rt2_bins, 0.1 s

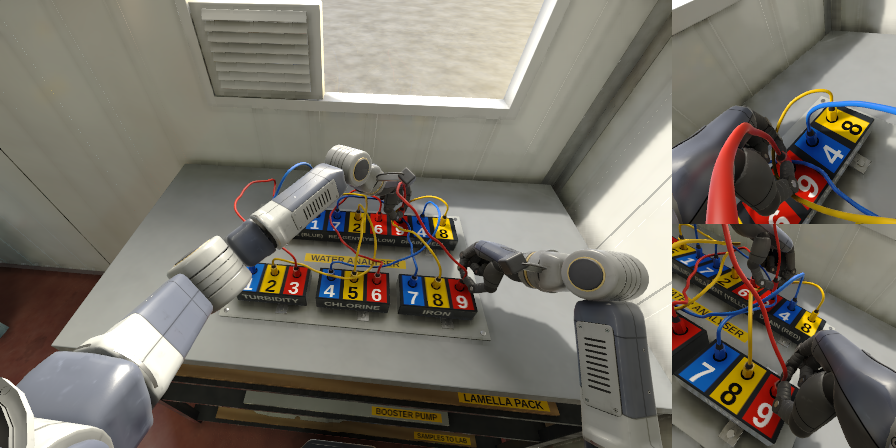R 460 -217 867, -4 34 -94, 99 17 2, 0, tips 18 39 105, 19 52 107, 7 44 63, -10 41 57, -22 42 51. L 638 -105 868, -13 -32 -94, -88 47 -4, 2, tips 19 -34 107, 18 -57 109, 7 -45 63, -10 -43 56, -22 -42 51. Base. Camera 110 6 1387, 68 6 -73, 9 -100 0

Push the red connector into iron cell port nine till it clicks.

0 128 128 128 128 128 128 255 128 128 128 128 128 129 128 128 128 129 129 128 128 128 128 128 128 128 128 128 128 255 128 128 128 128 128 128 128 128 128 128 128 128 128 128 128 128 128 128
